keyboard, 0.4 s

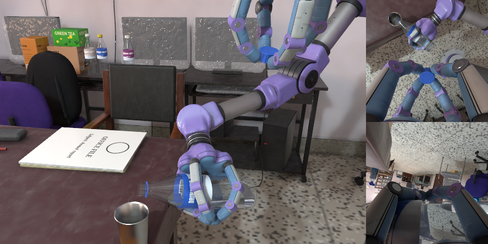R 61 445 525, 13 44 -89, 89 -45 -9, 11, tips 0 -13 169, 11 -4 169, 0 17 169, -15 -3 169. L 138 98 507, -9 96 26, -11 -27 96, 27, tips 0 24 177, 23 -1 177, -1 -22 177, -23 -1 176. Camera 1307, 0 39 92, 100 1 0

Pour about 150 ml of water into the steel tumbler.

R> a1 f3 l2 x11 L> x15 thumb 0 3 2 index 3 0 2 middle 0 -3 1 ring -4 1 2
